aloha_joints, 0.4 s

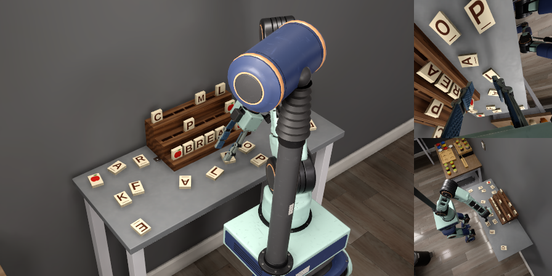R joints 23 27 -10 122 48 47 28, 423 -95 83, 19 43 -88, -97 19 -12, 53. Torso joints 383. Base. Camera -667 789 1245, 63 -47 -62, -59 -80 0
[0.406, 0.476, -0.183, 2.136, 0.831, 0.812, 0.488, 0.38, 0.383, 0.000, 0.000, 0.000]

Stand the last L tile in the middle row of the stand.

[0.318, 0.644, -0.151, 1.897, 0.557, 1.049, 0.461, 0.38, 0.383, 0.000, 0.000, 0.000]
